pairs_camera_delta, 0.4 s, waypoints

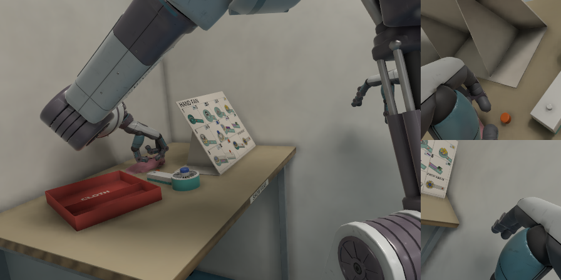R 562 -104 1094, -4 86 51, -38 -49 78, 119, tips 21 -14 152, 30 130 154, 6 130 154. L -223 81 1198, 9 97 22, -88 18 -44, 12, tips 24 -35 133, 26 -80 135, 8 -55 93. Base. Camera 358, -8 -97 -21

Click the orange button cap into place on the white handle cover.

R: position x=+0 y=+0 z=+0 thumb thumb_x=+0 thumb_y=+0 thumb_z=+0 index index_x=+0 index_y=+0 index_z=+0 middle middle_x=+0 middle_y=+0 middle_z=+0 | L: position x=+17 y=+31 z=+1 grip=-2 thumb thumb_x=+0 thumb_y=-1 thumb_z=+0 index index_x=+0 index_y=+0 index_z=+0 middle middle_x=+0 middle_y=+0 middle_z=+0 | base forward=+0 left=+0 turn_left=+0.0
